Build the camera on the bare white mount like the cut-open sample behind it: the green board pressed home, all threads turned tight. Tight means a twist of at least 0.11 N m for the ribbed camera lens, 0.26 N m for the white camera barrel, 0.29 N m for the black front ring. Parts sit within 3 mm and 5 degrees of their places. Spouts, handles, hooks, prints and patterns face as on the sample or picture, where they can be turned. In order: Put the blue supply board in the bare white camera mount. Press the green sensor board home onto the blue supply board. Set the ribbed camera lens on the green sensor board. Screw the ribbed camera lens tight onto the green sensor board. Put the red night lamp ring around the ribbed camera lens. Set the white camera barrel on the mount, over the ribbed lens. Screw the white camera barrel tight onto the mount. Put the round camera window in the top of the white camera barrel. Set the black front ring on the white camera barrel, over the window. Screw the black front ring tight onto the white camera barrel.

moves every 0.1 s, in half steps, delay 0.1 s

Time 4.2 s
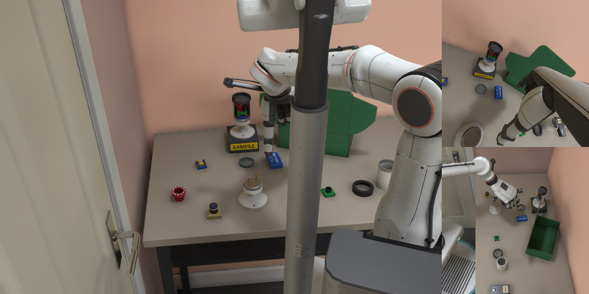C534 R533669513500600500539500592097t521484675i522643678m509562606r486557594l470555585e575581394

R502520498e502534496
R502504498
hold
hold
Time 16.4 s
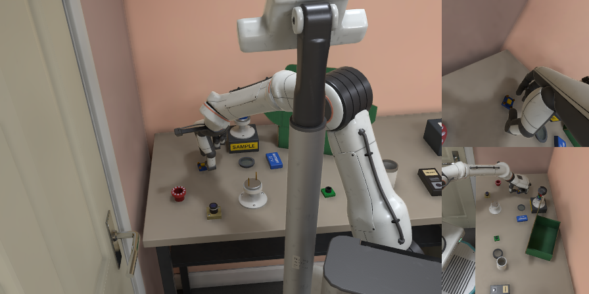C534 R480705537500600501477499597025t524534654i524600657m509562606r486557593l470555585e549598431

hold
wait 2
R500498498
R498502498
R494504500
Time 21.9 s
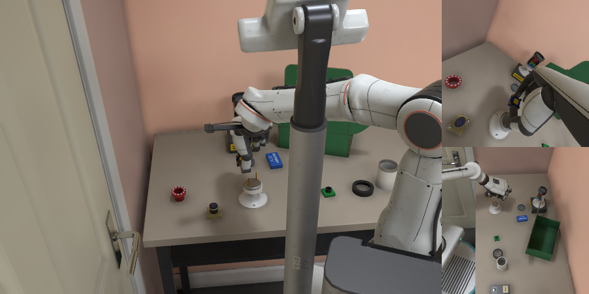C534 R510684500499600503496496600014t525541654i525590656m509562597r486558586l470557578e579588391

R517520481
R504514494
hold
R502498500
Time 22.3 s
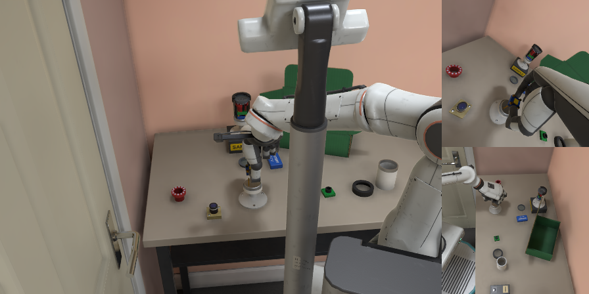C534 R514687495500600502498498600014t525541654i525590656m509562597r486558586l470557578e583589387

hold
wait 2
R502500500
hold
hold
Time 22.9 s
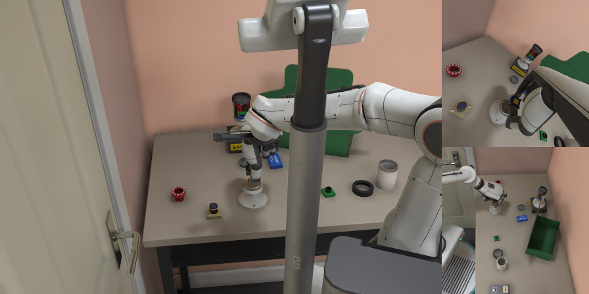C534 R514687495500600502498498600014t525541654i525590656m509562597r486558586l470557578e583589387

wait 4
R502502498
R502506498
R502508496500502500500
R502508498
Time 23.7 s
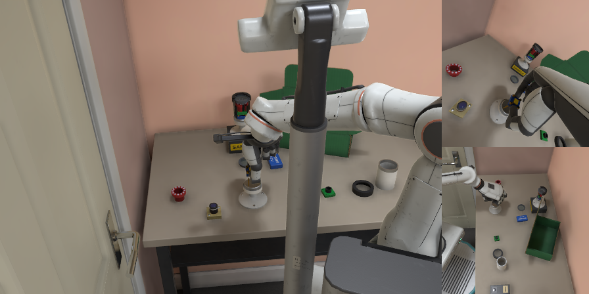C534 R514688495500600502498498600014t525541654i525590656m509562597r486558586l470557578e582589387

R504508500
R504508500
R502506500
R500508498
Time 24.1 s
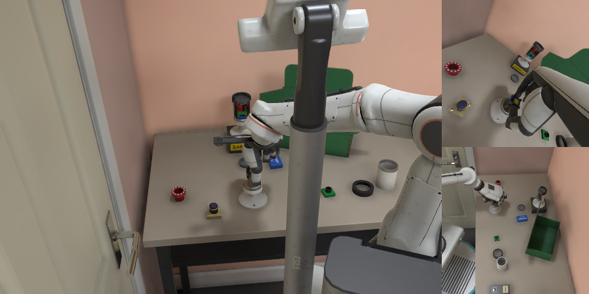C534 R514690495500600502499498600014t525541654i525590656m509562597r486558586l470557578e582589388

R502498500
hold
R502494498
hold
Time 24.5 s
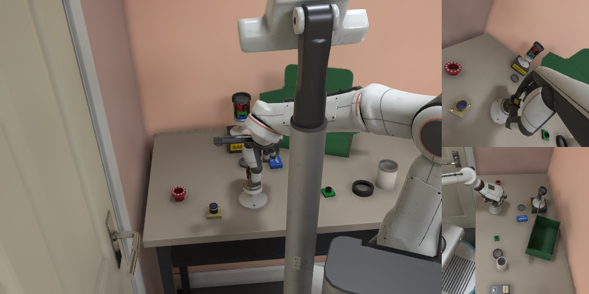C534 R514690495500600502499498600014t525541654i525590656m509562597r486558586l470557578e582589388

hold
hold
hold
R502500500
R502502500
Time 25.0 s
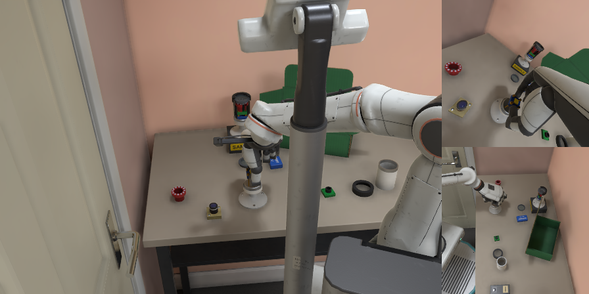C534 R514690495500600502499498600014t525541654i525590656m509562597r486558586l470557578e582589388

R502506500
R502510498
R502510498
R502510500
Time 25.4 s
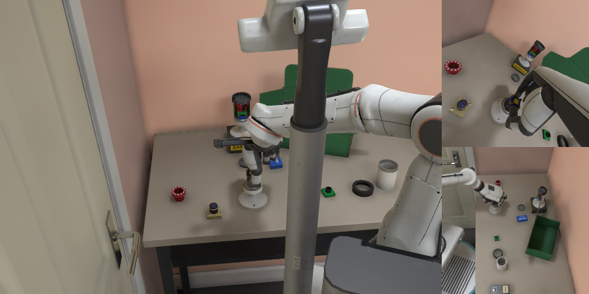C534 R514692495500600502499498600014t525541654i525590656m509562597r486558586l470557578e581589388

R502510500
R502510500
R502510498
R502510498
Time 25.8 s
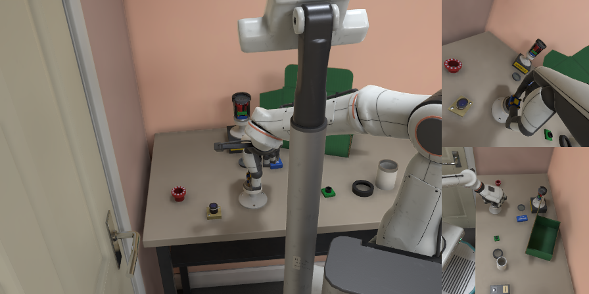C534 R514694495500600502499498600014t525541654i525590656m509562597r486558586l470557578e581588389

R500510500
R502510500
R502510498
R502510498
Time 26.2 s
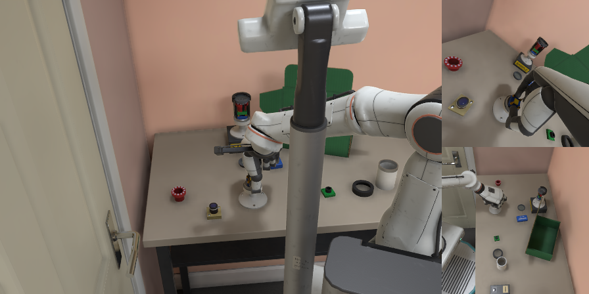C534 R514696495500600502499498600014t525541654i525590656m509562597r486558586l470557578e580588390

R502498500
hold
hold
R502500498
hold
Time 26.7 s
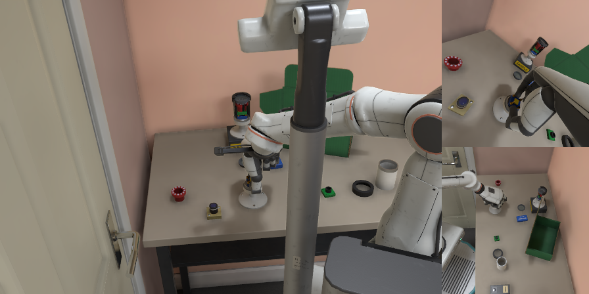C534 R514697495500600502499498600014t525541654i525590656m509562597r486558586l470557578e580588390

hold
Ri500498500m500500499
Rt500501500i500499500
Rt500499500i500501500m500500501
Rm500500501
Rt500498500i500502500
Rt500498500i500503500
Rt499496500i499504500
Ri499506500m500500503r500500503l500500502
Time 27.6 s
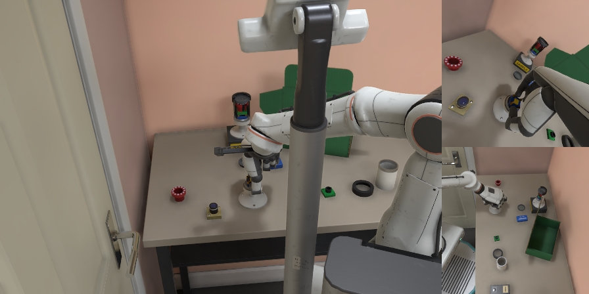C534 R514697495500600502499498600018t524538654i525593656m509562598r486558586l470557578e580588390

Rm500500505r500498504l501498503
Ri500502500m500500506r500498504l501498504
Rr500500503l501499503
Rm500500503r500500503l500500502
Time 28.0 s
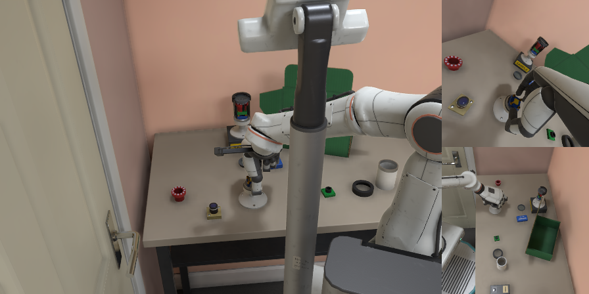C534 R514697495500600502499498600023t524535654i524598656m509562603r486556590l470555582e580588390

Rl500501502
Rm499500502r500500502
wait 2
R502490500m500500502
R502478500t500501500
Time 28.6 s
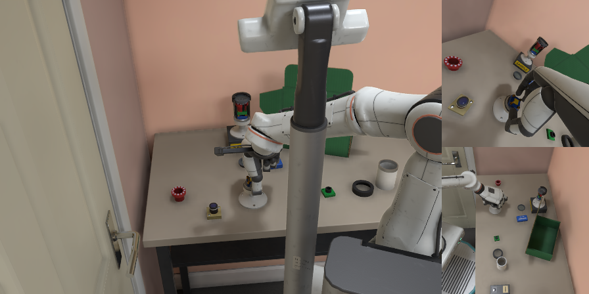C534 R515696495500600502499498600023t524535654i524598656m508562605r486557593l469556584e580588390

R502458500t500506500i500495500m501500500
R506444500500498500500m500500499
R526448502500490500500t501504500
R556468503498480500500t501502500i501495500
